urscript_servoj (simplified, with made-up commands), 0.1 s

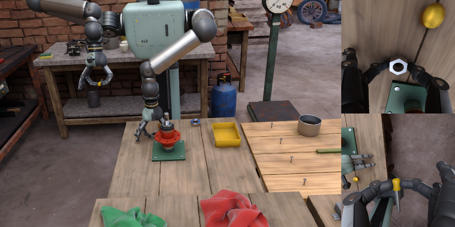R joints 137 55 -120 139 -74 8 -99, 437 -245 1040, 28 0 -96, -1 -100 -1, 8, tips 0 -16 129, 23 78 145, 0 9 130, -23 78 145. L joints 97 2 -122 93 -58 6 98, 470 -20 799, -1 0 -100, -13 99 0, 32, tips 0 26 145, 23 -84 143, 0 -24 146, -23 -80 144. Torso joints 710. Base. Camera 1661 84 1544, -88 -2 -47, 1 100 -5
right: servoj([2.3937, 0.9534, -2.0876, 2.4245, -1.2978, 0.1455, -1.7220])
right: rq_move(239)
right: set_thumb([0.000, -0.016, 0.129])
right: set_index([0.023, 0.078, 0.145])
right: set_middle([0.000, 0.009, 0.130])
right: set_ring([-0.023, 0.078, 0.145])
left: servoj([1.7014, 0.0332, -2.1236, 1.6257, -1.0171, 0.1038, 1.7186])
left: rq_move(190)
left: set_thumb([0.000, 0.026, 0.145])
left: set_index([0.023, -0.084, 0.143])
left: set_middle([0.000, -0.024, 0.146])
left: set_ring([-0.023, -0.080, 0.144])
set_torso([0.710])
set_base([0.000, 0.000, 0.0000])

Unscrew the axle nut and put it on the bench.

right: servoj([2.3949, 0.9536, -2.0868, 2.4263, -1.2983, 0.1463, -1.7203])
right: rq_move(255)
right: set_thumb([0.000, -0.007, 0.124])
right: set_middle([0.000, -0.005, 0.121])
left: servoj([1.7316, 0.0474, -2.1010, 1.6477, -1.0391, 0.1242, 1.7199])
left: rq_move(146)
left: set_thumb([0.000, 0.038, 0.145])
left: set_index([0.023, -0.096, 0.135])
left: set_middle([0.000, -0.036, 0.146])
left: set_ring([-0.023, -0.096, 0.134])
